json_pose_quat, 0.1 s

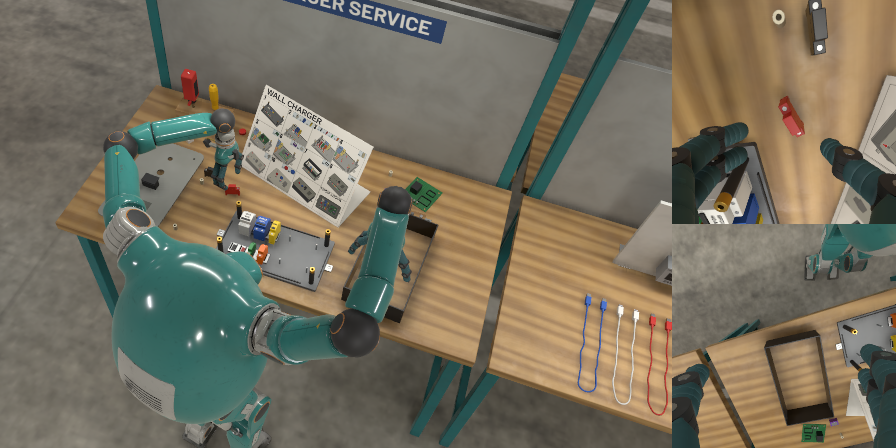R 285 -338 414, 0 0 -100, 0 100 0, 126, tips 0 -75 146, 12 74 147, -12 74 147. L 472 287 93, -6 -9 -99, 100 2 -6, 62, tips 0 40 145, 12 -39 146, -12 -40 146. Base. Camera -531 -615 1737, 52 26 -81, 54 -84 8
{"right": {"position": [0.285, -0.338, 0.414], "rotation": [0.001, -0.001, 1.000, -0.001], "gripper": 0.126, "thumb": [0.000, -0.075, 0.146], "index": [0.012, 0.074, 0.147], "middle": [-0.012, 0.074, 0.147]}, "left": {"position": [0.472, 0.287, 0.093], "rotation": [0.011, 0.696, 0.716, -0.053], "gripper": 0.062, "thumb": [0.000, 0.040, 0.145], "index": [0.012, -0.039, 0.146], "middle": [-0.012, -0.040, 0.146]}, "base": [0.000, 0.000, 0.000]}

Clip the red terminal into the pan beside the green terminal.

{"left": {"position": [0.472, 0.285, 0.096], "rotation": [0.007, 0.795, 0.605, -0.034], "index": [0.012, -0.038, 0.146]}}
